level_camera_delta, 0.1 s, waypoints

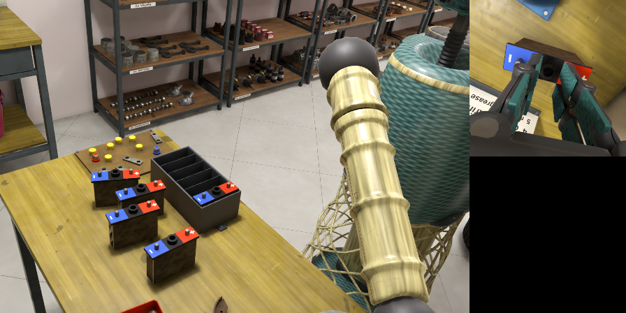R 270 703 327, 0 100 0, 81 0 -58, 25. Base. Camera 835, 6 57 82, 99 -11 0

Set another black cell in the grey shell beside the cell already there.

R501508500500500500510 B500500500
